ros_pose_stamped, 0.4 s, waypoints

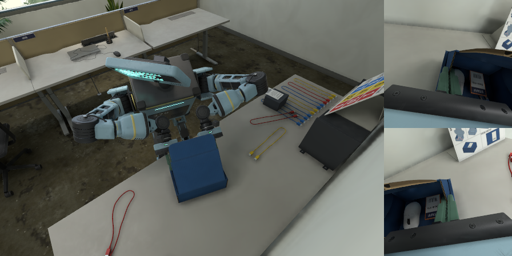R 523 -95 136, 84 -4 -54, -5 -100 -1, 2. L 531 122 137, 85 -2 -53, -1 -100 2, 2. Base. Camera 992 -138 912, -64 20 -74, 34 94 -4
right_pose: {position: {x: 0.5230, y: -0.0949, z: 0.1355}, orientation: {x: 0.878, y: -0.023, z: 0.478, w: 0.008}}
right_gripper: {position: 0.0017}
left_pose: {position: {x: 0.5314, y: 0.1217, z: 0.1368}, orientation: {x: 0.876, y: 0.000, z: 0.483, w: 0.013}}
left_gripper: {position: 0.0017}
base: {forward: 0.0000, left: 0.0000, turn_left: 0.000}

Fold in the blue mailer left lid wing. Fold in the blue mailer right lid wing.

right_pose: {position: {x: 0.5215, y: -0.0947, z: 0.1302}, orientation: {x: 0.867, y: -0.021, z: 0.497, w: 0.014}}
right_gripper: {position: 0.0000}
left_pose: {position: {x: 0.5298, y: 0.1206, z: 0.1325}, orientation: {x: 0.868, y: -0.005, z: 0.497, w: 0.012}}
left_gripper: {position: 0.0002}
base: {forward: -0.0001, left: 0.0001, turn_left: 0.000}
